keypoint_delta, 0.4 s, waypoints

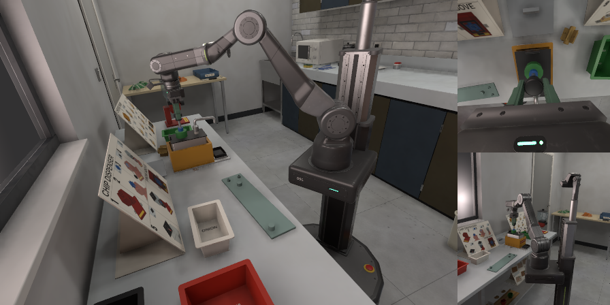R -258 317 1025, 0 100 0, -35 0 94, 36. Base. Camera 564, -4 45 89, 100 9 0

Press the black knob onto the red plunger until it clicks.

R500496500507501481493500518 B500500500
